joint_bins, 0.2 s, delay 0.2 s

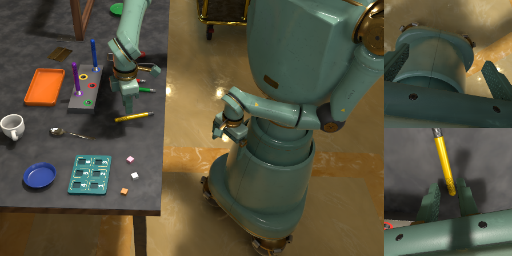R joints 84 35 -89 80 109 -97 -84, 555 -216 858, 0 -1 -100, 36 93 0, 26. L joints 11 -3 -52 92 40 -117 91, 284 -22 665, 0 0 -100, 0 -100 0, 110. Torso joints 306. Camera 1046 564 1712, -49 -50 -72, -76 65 7

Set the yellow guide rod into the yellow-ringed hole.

118 124 129 120 118 137 121 60 128 128 128 128 128 128 128 255 128
